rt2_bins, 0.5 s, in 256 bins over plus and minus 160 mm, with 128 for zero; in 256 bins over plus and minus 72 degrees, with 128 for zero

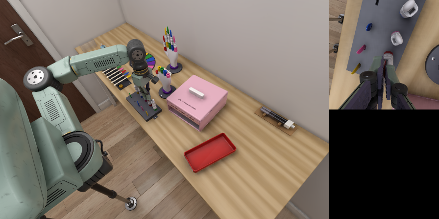R 571 222 876, -8 -3 -100, 95 31 -9, 2. Base. Camera 360 -337 1495, 28 55 -79, 78 -61 -15

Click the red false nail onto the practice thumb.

0 128 128 117 128 128 128 255 128 128 128
